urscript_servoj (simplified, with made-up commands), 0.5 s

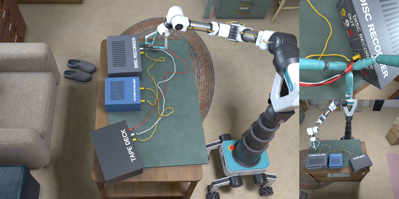R joints 16 49 1 91 53 -78 50, 614 -564 114, 49 8 -87, 58 -77 26, 12, tips 0 -12 167, 12 7 166, -10 6 167. Torso joints 434. Base. Camera 795 769 1785, -7 -50 -86, -99 10 2
servoj([0.2875, 0.8542, 0.0156, 1.5888, 0.9296, -1.3606, 0.8666])
rq_move(237)
set_thumb([0.000, -0.012, 0.167])
set_index([0.012, 0.007, 0.166])
set_middle([-0.010, 0.006, 0.167])
set_torso([0.434])
set_base([0.000, 0.000, 0.0000])

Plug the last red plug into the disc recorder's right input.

servoj([0.4644, 0.8512, -0.0303, 1.3403, 0.8693, -1.3124, 0.8987])
rq_move(242)
set_thumb([0.000, -0.010, 0.166])
set_middle([-0.007, 0.003, 0.165])
